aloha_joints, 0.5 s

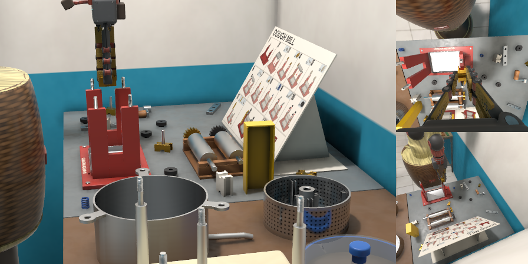R joints -10 -9 34 126 1 29 15, 360 62 200, 0 1 -100, 11 99 1, 20. Torso joints 265. Camera 126 -1412 523, 28 91 -30, 95 -30 -1
[-0.177, -0.160, 0.601, 2.199, 0.017, 0.500, 0.269, 0.16, 0.265]

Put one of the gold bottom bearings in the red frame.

[-0.181, -0.133, 0.621, 2.187, 0.001, 0.472, 0.287, 0.09, 0.265]
